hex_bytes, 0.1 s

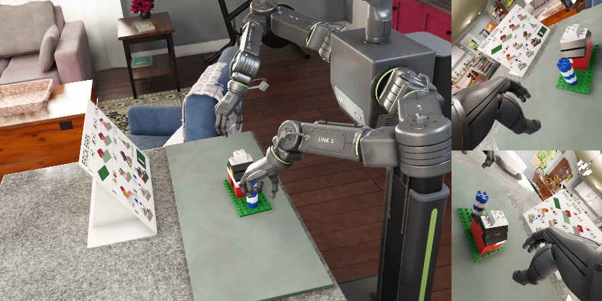R -48 693 1330, 0 100 0, -73 0 -68, 44, tips 12 11 104, 20 67 105, 5 68 105, -8 34 55, -18 33 49. L 24 703 994, 0 100 0, 96 0 -28, 44, tips 13 -11 104, 20 -68 105, 6 -68 105, -8 -33 55, -18 -33 50. Base. Camera 853, -5 50 87, 100 9 0

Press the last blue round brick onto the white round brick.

7F37FA806800800800723800800800800800800800800800800800800800800800800800800800800800743800800800800800800800800800800800800800800800800800800
